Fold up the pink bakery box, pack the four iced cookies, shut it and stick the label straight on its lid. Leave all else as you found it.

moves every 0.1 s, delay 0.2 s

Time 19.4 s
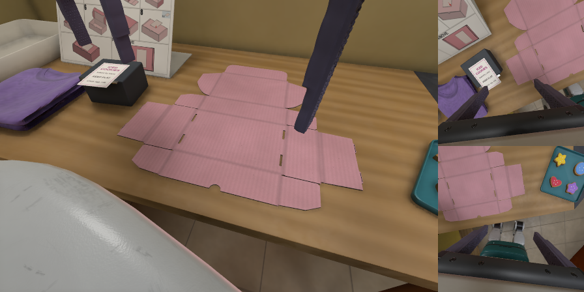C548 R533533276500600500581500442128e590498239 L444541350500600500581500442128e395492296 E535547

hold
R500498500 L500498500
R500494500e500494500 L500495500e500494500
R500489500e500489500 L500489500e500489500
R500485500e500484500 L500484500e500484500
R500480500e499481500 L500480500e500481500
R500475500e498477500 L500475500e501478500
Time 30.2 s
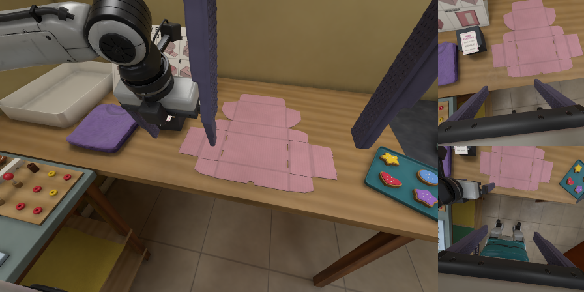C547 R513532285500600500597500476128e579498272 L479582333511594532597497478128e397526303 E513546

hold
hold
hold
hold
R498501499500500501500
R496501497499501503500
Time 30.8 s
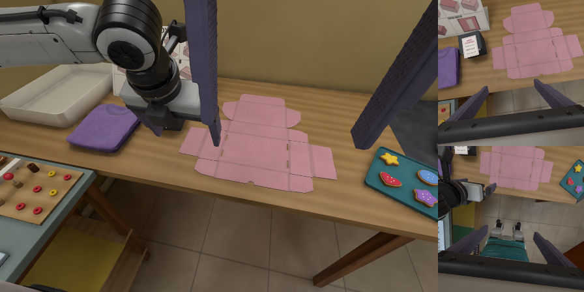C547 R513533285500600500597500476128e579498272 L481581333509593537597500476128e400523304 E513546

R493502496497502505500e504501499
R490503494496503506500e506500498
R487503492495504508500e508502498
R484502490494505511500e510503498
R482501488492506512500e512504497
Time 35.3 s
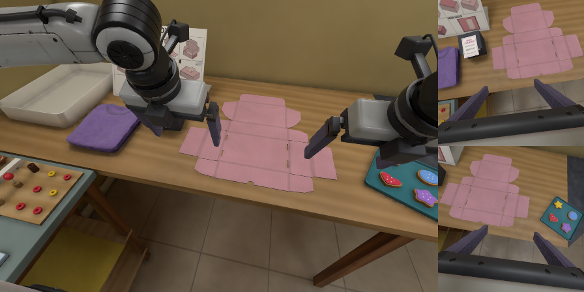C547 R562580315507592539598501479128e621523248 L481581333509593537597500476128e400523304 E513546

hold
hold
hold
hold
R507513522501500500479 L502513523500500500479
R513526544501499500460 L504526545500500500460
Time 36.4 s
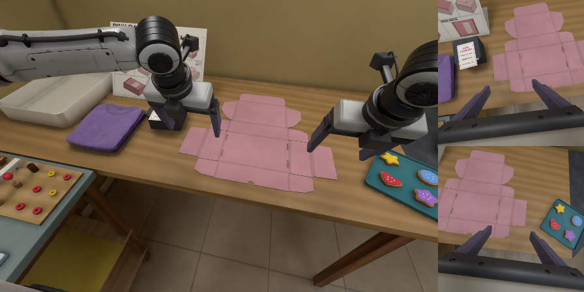C547 R569592330509592537597500476107e617530255 L483592351509593536597500476117e405530307 E513546

R517531552503499499460 L504531554502500500460
R516531552502500499460e474517523 L504531554502499500460
R516530551503500499460e470517524 L504530553502499499460
R514526546503499500460e469518522 L504526547502500499460
R512523540502499500460e465518521 L503523542502500500460
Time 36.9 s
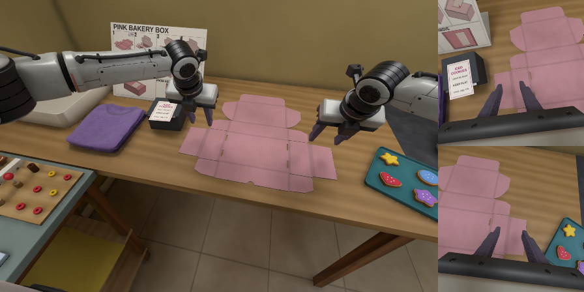C547 R579610361510591540597500477050e606539268 L485610383509592537597500477048e420539313 E513546

R510518533502500499460 L503519534502500500471
R505511519502500499469 L502510519
L500503506
hold
R501499500
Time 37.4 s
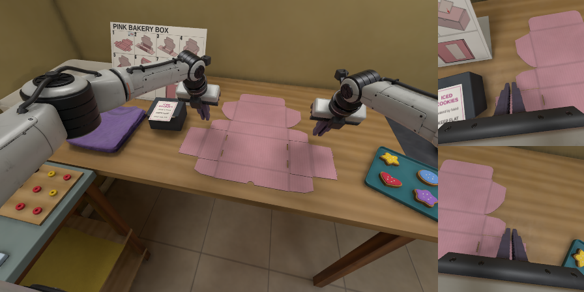C547 R585621379510590542597500478006e589547278 L487622402509592538597500477006e439547315 E513546

L500500501
hold
hold
R499511500 L499511500
R499522501 L499522500
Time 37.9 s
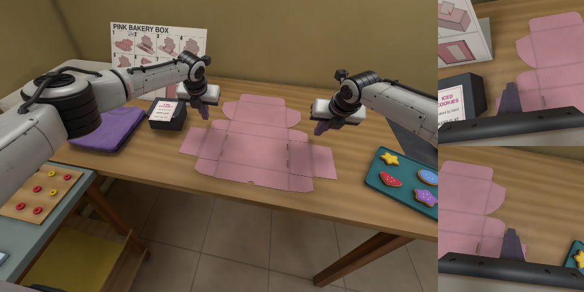C547 R585621380510590543598500478000e590547278 L487621402509592539597500477000e439547315 E513546

R499524500 L500523500
R500516498 L500515498
R498508490 L498507489
R496502480498500500500 L495502480499500500500
R494502468496500501500e528492486 L493502469497500501500e467491500
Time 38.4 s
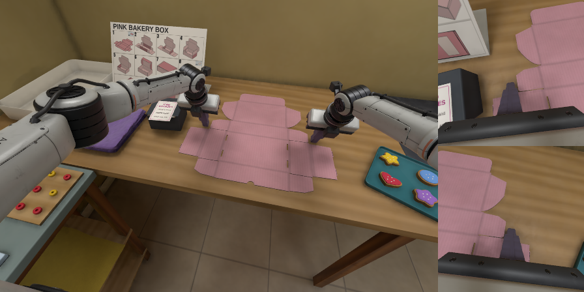C547 R585630379510590543598500478000e587552278 L487630402509592539597500477000e441552314 E513546

R492503460493500502500 L492502461494500501500
R492503457492500502500 L492502458494500501500
R492503458493500502500 L491502458494500501500
R492503457492500502500 L491502459494500502500
R491503458492500502500e517494487 L492502459494500502500e479495494
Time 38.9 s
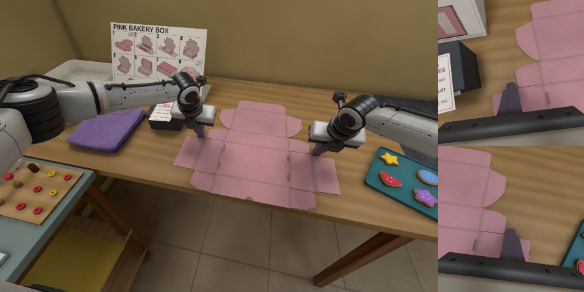C547 R581630362509592537597500478000e602549270 L483630384508594534597500477000e424548313 E513546

R491503457492500502500e514493488 L492502459494500501500e480495495
R492503460493500501500 L492502461495500501500e481495494
R495502474495500501500 L495501476
L498501492498500500500
R500502499
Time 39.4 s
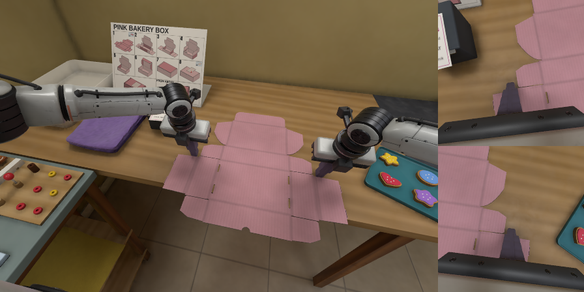C547 R577630341507596527597500478000e611546262 L479631363506596527597500477000e412546311 E513546

hold
R500499499 L501499501
R496485496 L502491501
R490471491 L505482501500500500521
R478476477502500500500 L512483501498500500500
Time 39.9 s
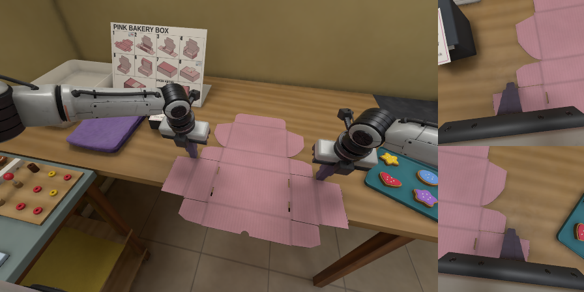C547 R576630339506597525597500478000e612546261 L478630362506597525597500477000e411545310 E513546

R467491464502500499500 L519492501495500501540
R461499458502500499500e502498498 L524498502494500502540
R459500458502500499500e499500502 L526500503494500502540
R460499457502500500500e494503506 L526501502494500501525
R460500457502500500500e491503510 L526501502494500501528
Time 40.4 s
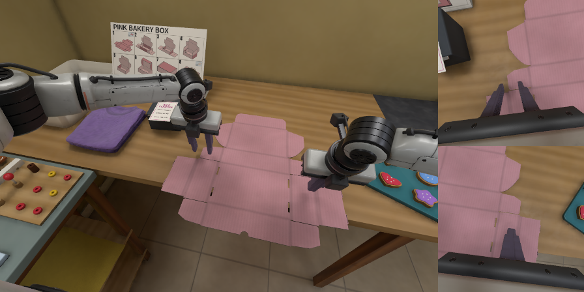C547 R561622323507595529597500478000e615542259 L487625363504598518597500477050e419544313 E513546

R460501457502500500500 L527501502494500501500
R460503458502500500500 L527500502494500502523
R463510461502500500500 L526500503495500502500
R466517466502500499500 L526501502495500501512
R469522472502500499500 L521504502496500501500
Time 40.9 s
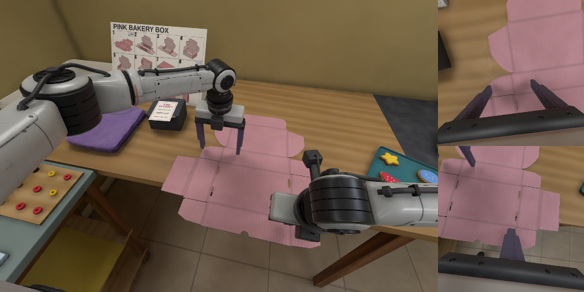C547 R539622300508594534597500478000e608545265 L502625364501600506597500477109e440545315 E513546

R474524480504500499500e468523515 L514507501497500501500
R485525495509500498500 L507509501
R495525511514499497500 L502509501
R500525519517499497500 L500511501
R501519520516500497500 L500511500
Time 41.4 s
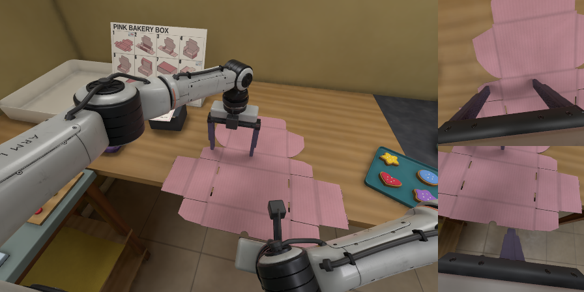C547 R526635291511589544597499477000e592558274 L510628364500600499597500477120e458548312 E513546

R501492512e495498503 L500506500
R501463505499500500500e506477506 L500504500
R501449505495500501500e512468506
R502447507495500501500e513467504
R503448512495500501500e514464502
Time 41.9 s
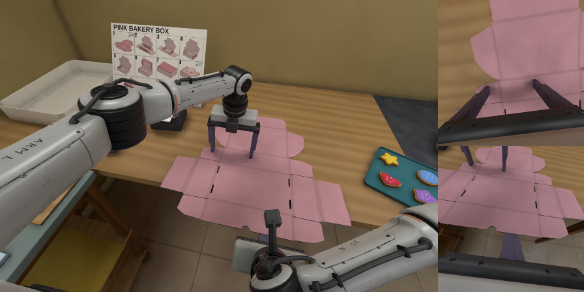C547 R527634297514580558597500478000e588561275 L510631365500600500597500477120e459550312 E513546

R504450517494500501500
R505452523494500501500
R506455527494500502500
R506459532494500502500
R507462536494500501500
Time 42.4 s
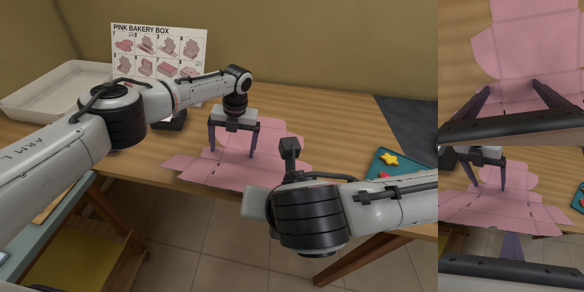C547 R529604306512587548597500478000e595543276 L510630365500600500597500477120e459550312 E513546

R508465539494499501500
R509470538495500502500e500482499
R506483524497500501500
R501497506
R496515484503500499500
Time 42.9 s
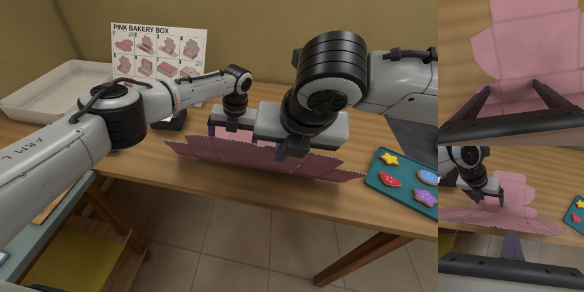C547 R533586324509592538597500477000e598532274 L510630365500600500597500477120e459550312 E513546

R493530466506500499500
R492538460507500499500
R492541462507500498500
R493546467507500498500
R494550473506500499500e487531504
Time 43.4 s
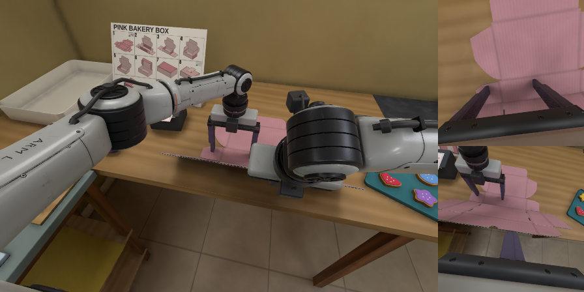C547 R530596313510589544598500478000e598537274 L510631365500600500597500477120e459550312 E513546

R495552477505500499500e485533503
R494550481506498499500e483532502 L500501498
R486540492509490500500e488524501 L503488488
R477528503512481502500e494513499 L505473476e475482508
R473521507513477503500e498508498 L504473464e469481507
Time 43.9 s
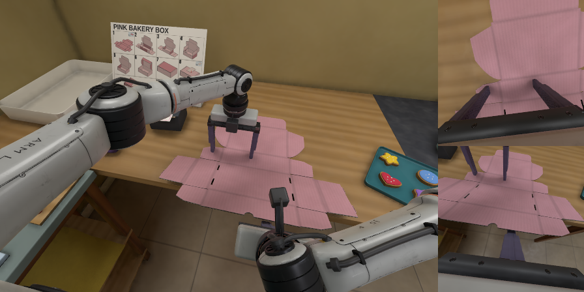C547 R527622298512582555598500479000e591553276 L510630364500600500597500477120e458550312 E513546

R472520508513476502500e500509497 L501484454e469488505
R472521508513476502500e505517492 L500495452e474495503
R471520507513475503500e512523485 L499502457e481499500
R472520506514475503500e516525480 L498517469e489507500
R475518505513477502500e514523480 L498528483
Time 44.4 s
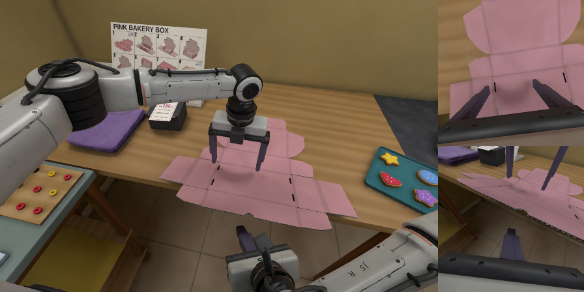C547 R511637301480565573597503524000e589561275 L512621342500600501597500477120e443543315 E513546

R485512503508486501500e509514487 L499526492
R496504502503495500500e504504495 L500515498
Re502500499 L500506500
hold
hold
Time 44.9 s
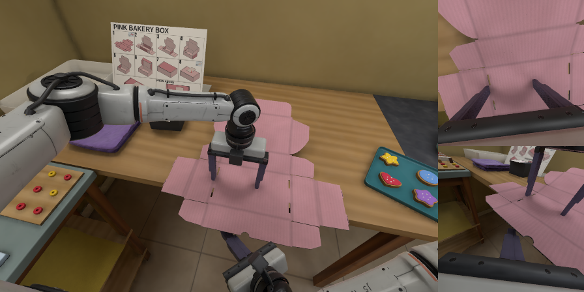C547 R502643303459553574587499549000e594571268 L511631336500600500597500477120e441547315 E513546

hold
R500500501
hold
R500500502
hold
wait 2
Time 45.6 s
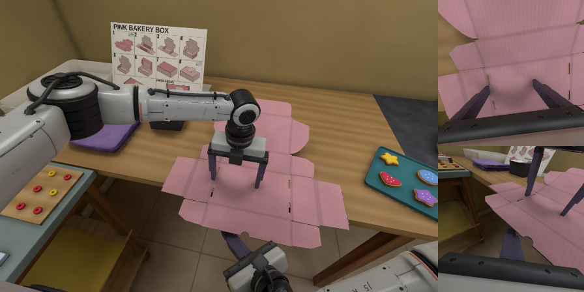C547 R503643304459553574587500549000e594570267 L511630336500600500597500477120e441547315 E513546

R500487497499500500500e508500494
R500474494498500499500e512494495
R500469496498500499500e508486502
R500468502498500499500e505480507
R501468508498500499500e504476508
R502469513498500499500e504473508
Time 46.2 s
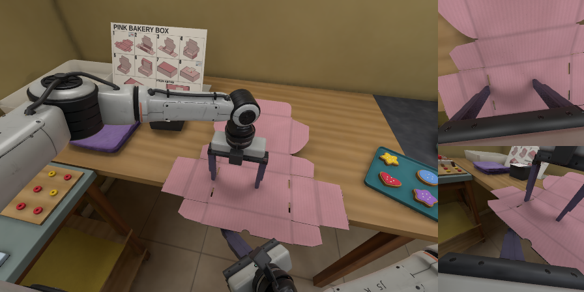C547 R502634302459555573587500549000e597568267 L511630336500600500597500477120e441547315 E513546

R503473519498500499500e504470508
R504478524497500498500 L499508499500500500500
R506484531498500498500
R507492536498500499500
R507500536499500499500e501482503
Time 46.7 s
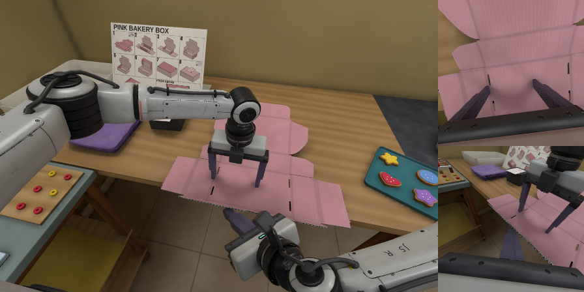C547 R504622307461560570587500549000e600553271 L511629336500600500597500477120e441547315 E513546

R507505534499501498500
R506505522
R505499509
R513489491500501500500
R524478481498505501514
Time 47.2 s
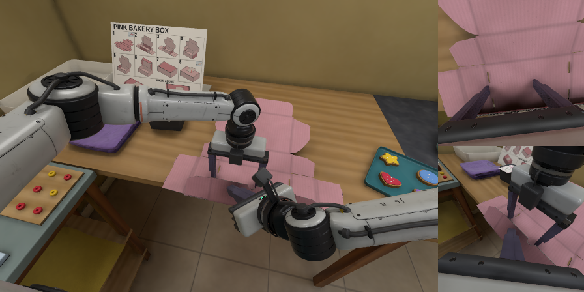C547 R507620322463565566587500549000e600544272 L511630336500600500597500477120e441547315 E513546

R533479483489516505507e522479484
R539486492480527510509e519479485
R541491497476533513500e518482483
R542492498475534513504e517482482
R542492498475534513500e516482481
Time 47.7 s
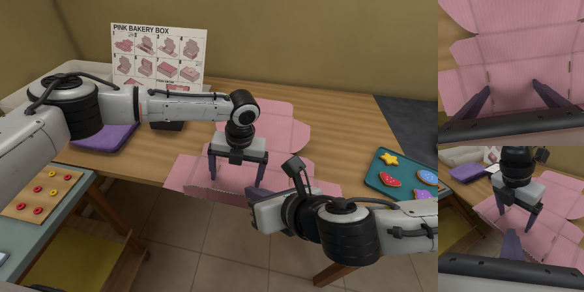C547 R520612316471572563595514528008e609537265 L511631336500600500597500477120e441548315 E513546

R541491498476534513504
R540491497476533513500
R538491498475533513505
R535492502476533514500
R532494507477532516511
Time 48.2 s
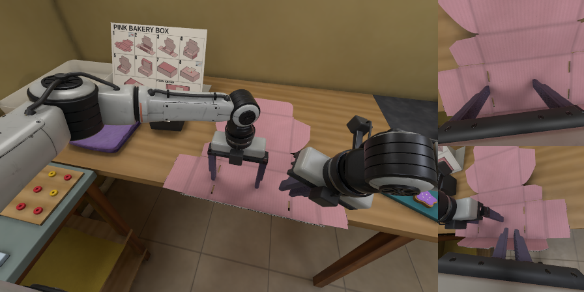C547 R542607314483590539583534456016e618529254 L511631336500600500597500477120e441548315 E513546

R529497514481531521500
R526499522486531525511e510512484
R524501530489531527500
R522501535489531527511
R522502537489531527500
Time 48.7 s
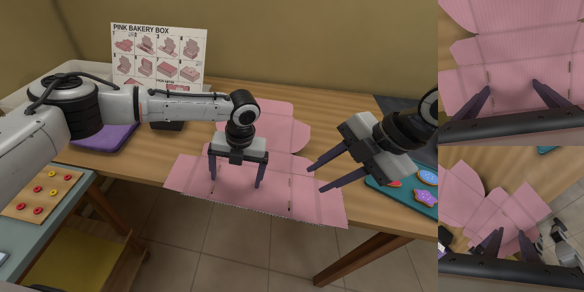C547 R559603320465592517528528408043e624532246 L511630336500600500597500477120e441547315 E513546

R521503538490531527511
R517506539490531528500
R511510539489531528513
R506514540489532527500
R501517541490532527512e489535503
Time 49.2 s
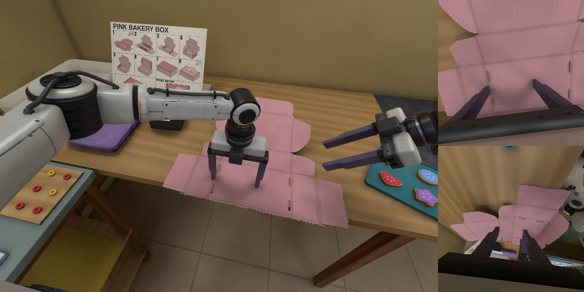C547 R571604340435569530462505408065e623544246 L511630336500600500597500477120e440547315 E513546

R498519541490531527500e484545502
R498520537490529525500e482545500
R499514523494519516500e488529499
Re496510498
hold
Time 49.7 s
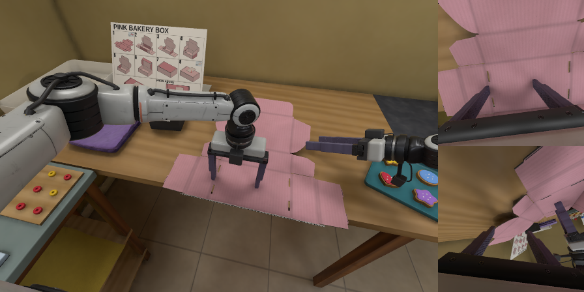C547 R572613361431543559427459445090e616565249 L511630336500600500597500477120e441547315 E513546

hold
hold
hold
hold
R499501500
hold
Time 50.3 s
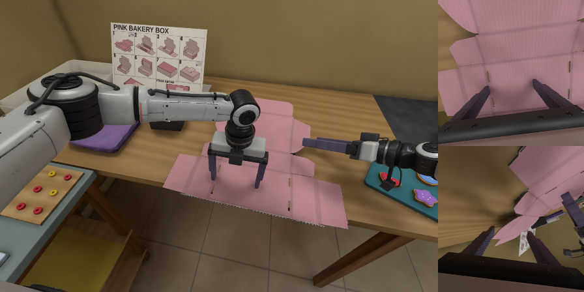C547 R572615363433541562426455450090e615567249 L511631336500600500597500477120e441547315 E513546

hold
hold
R490507512500501500500
R480514524
R474517528500501500500
R476513525500502499500
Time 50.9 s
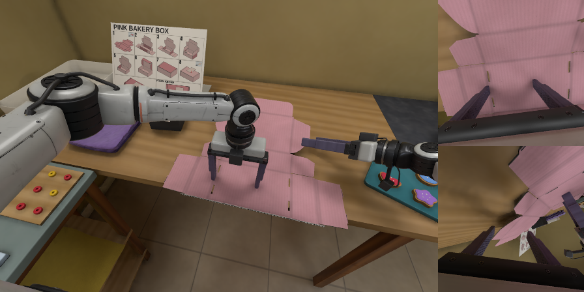C547 R570616365434541563426455451090e613568250 L511631336500600500597500477120e440548315 E513546

R481495511503503497500
R485476494506503494496
R486473484508497493500
R483480482509488492490
R484487481509482491500
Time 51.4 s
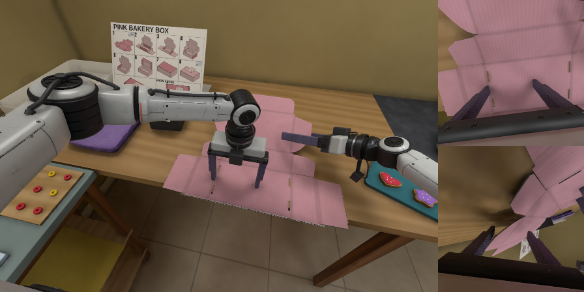C547 R559616373438541567422460452091e609569255 L511631336500600500597500478120e441547315 E514546

R485490478509480492492
R487493474509480493500
R487495471509480494486e503500498
R487499470508479495500e501499500
R488504471507479495481e498501503
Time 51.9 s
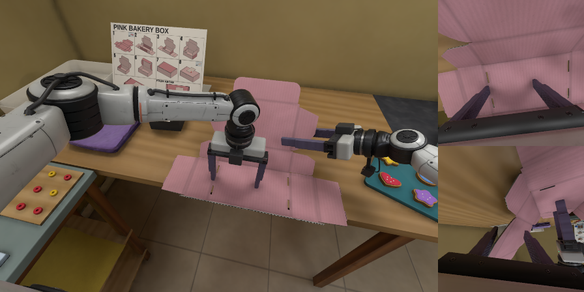C547 R553609363428541556433480428073e613567252 L511631336500600500598500478120e440547315 E513546

R489509472507478496500e493503507
R487516472506477497471
R489521483503483497500
R493524497500492497500
R497519504
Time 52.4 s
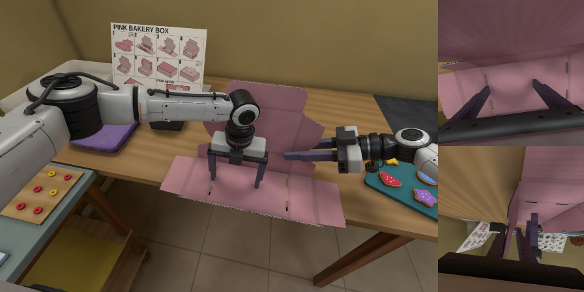C547 R547610346413541528469499405020e611568254 L511631336500600500597500477120e440547315 E513546

R499510503499500499488
hold
R500503502500501499500
hold
hold
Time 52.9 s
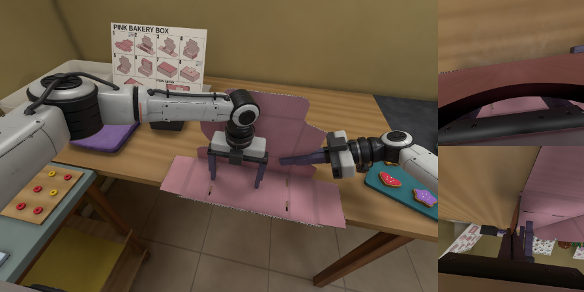C547 R545617345412543521476499403003e606570258 L511631336500600500597500477120e441547315 E513546

L492485497504494496464
L484465495509488492460
R501503502 L480457498509484489460
L478465499505482488460
L476476503499476486460
L475484505494471483460e448500482
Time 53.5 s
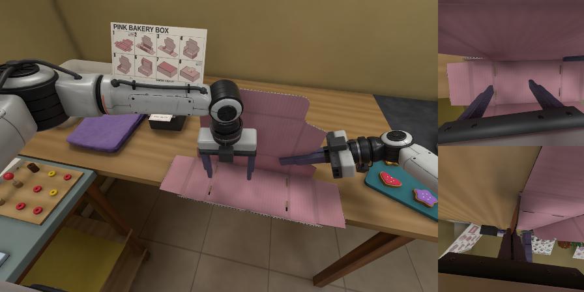C547 R545617345412543521476499403003e606570258 L506619334509599510599491492088e426542315 E514546

L474489507492469482460e450504478
L474490508492469481460e450504473
L474492510491469481460
L474492512492469481460
L476494518493469482500
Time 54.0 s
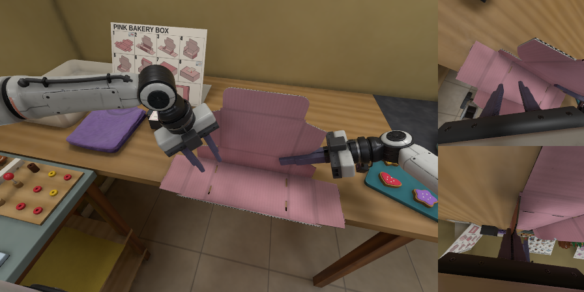C547 R544617345412543521476499403003e606570258 L493610337531594514586466538042e398542304 E513546

L478496523495468482500
L481499530497468483500
L485502534498470484500
L493508540498479489500
L501515542499489494500e514508514
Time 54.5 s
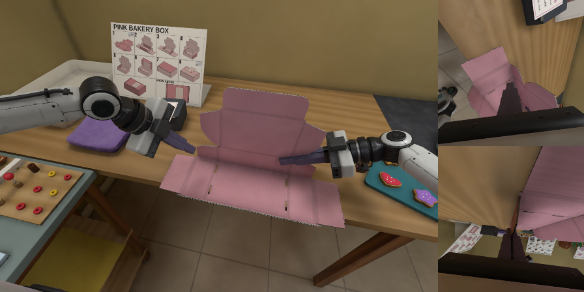C547 R544617345412543522476499403003e606570258 L480607346551582528533452581000e381545289 E513546

L510520539e522510521
L516523530e524511521
L524526513
L526526495
L513515478
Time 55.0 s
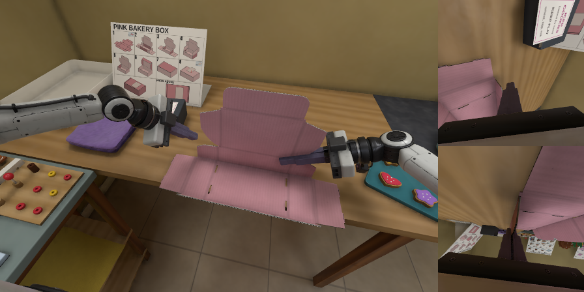C547 R544617345412543522476499403003e606570258 L480613367553575540503452587000e388550295 E513546

L498503468
L496498463
L504499461
L515499465e499502498
L525499472
